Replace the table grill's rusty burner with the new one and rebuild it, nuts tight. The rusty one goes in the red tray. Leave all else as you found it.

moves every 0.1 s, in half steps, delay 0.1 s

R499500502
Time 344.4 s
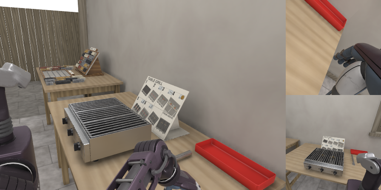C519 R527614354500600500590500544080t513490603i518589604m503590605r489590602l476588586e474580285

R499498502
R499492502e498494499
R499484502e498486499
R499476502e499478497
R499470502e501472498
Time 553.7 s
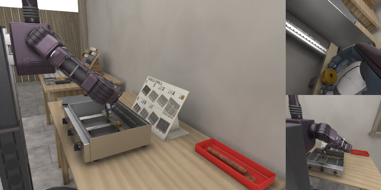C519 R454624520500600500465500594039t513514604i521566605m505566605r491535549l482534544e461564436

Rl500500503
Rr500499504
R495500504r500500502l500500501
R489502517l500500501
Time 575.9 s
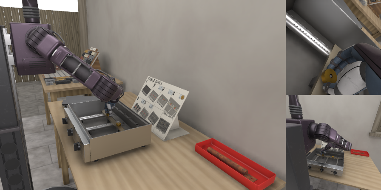C519 R454625520500600500458500591017t511524604i520555604m506554605r492534552l483533547e463561437

R494500501500572500500
R494500501500580500500r500500498l500500498
R496500502500570500500
R496500502500540500500
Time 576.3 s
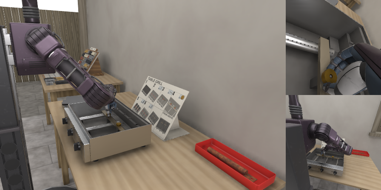C519 R454625520500600500507500600017t511524604i520555604m506554605r492534550l482533545e456569432

Rr500501499l500501499
hold
hold
R495500504501522498500
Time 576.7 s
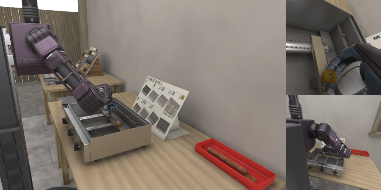C519 R454625520500600500524500597017t511524604i520555604m506554605r492534548l482534543e452572431

R495500504500542500500t506527488r499501499l500501500
R495500504500548500500
R495500504500540500500
R495500504501526498500
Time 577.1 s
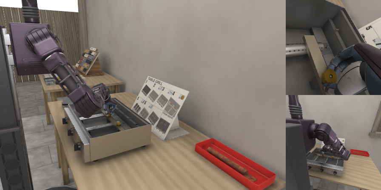C519 R453625520500600500544500590017t511524604i520555604m506554605r491535548l482535543e447577432

hold
Rt508527489r500501499
hold
hold
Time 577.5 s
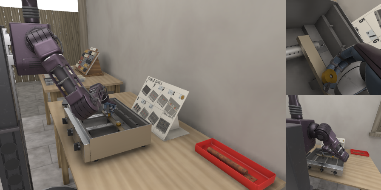C519 R453625520501600500554500584017t511524604i520555604m506554605r491535547l482535543e444579433

R497500505501522503500
R497500505501542503500
R495500504500548500500
R495500504500542500500
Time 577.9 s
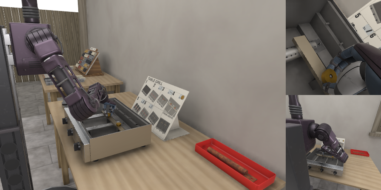C519 R453625520500600500565500576017t511524604i520555604m506554605r491536547l482535543e442582435

R497500505500526500500
Rt509528488m498484492
hold
hold
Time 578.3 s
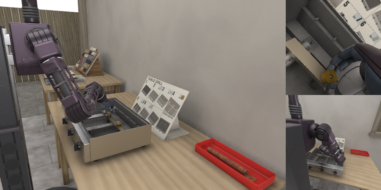C519 R453625520500600500578500563017t510524604i520555604m505554605r491536547l482535543e437585437

R498500503500510500500
R496494514503514499500e468520518
R493486531507514497500t511528488m501486494e377558546
R497496512503520499500e308568563
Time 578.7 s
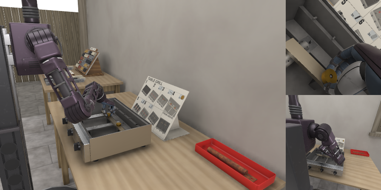C519 R453625520500600500581500559016t510524604i520555604m503552604r491536547l482535543e435587439

R497502498497524501500t508530488e347542553
R497504498496526500500
R499502502498530499500t507525490e440506540
R499502502500530500500e437504545
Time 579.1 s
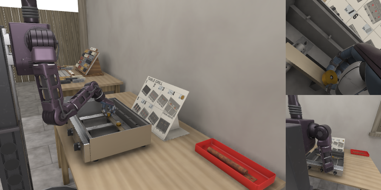C519 R453625520500600500588500547016t505525603i520553603m503554605r491536547l482535543e408596448

hold
Rt511524491
Rt512525491i498492498m502485493
hold
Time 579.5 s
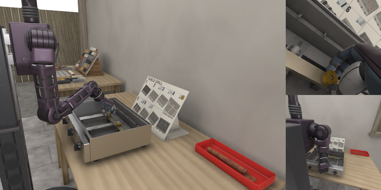C519 R453625520500600500593500535015t504525603i521553603m503553605r491536547l482535543e400596454

Rt511522493i498493498m501487494
Rt504509498i499497499m499494498
Rt499499500i500500499m499500500
Rt499498500i500502500m499503500
